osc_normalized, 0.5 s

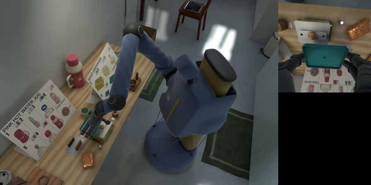R 748 99 152, 30 -23 -93, 62 78 0, 119, tips 0 -72 177, 15 70 179, -15 69 178. Camera 718 788 1296, -23 -59 -78, -96 28 6

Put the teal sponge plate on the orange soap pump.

[-0.363, -0.058, 0.011, 0.007, -0.001, 0.012, -0.51, 0.000, 0.006, 0.002, 0.000, 0.000, 0.000, 0.000, 0.000, 0.000]
